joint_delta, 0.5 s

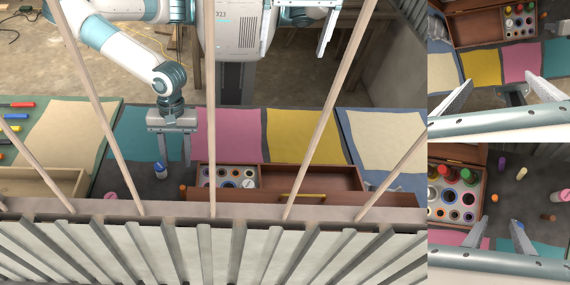R joints 119 33 -120 105 -81 67 -113, 645 -174 93, 22 0 -98, 0 -100 0, 53. L joints 141 26 -106 92 -45 97 -118, 509 119 375, 0 0 -100, 0 -100 0, 128. Torso joints 554. Base. Camera 1144 -45 784, -64 -3 -77, -3 100 -1

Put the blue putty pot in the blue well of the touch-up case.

R486572469540457484477502 L500500500500499500500500 B500500500
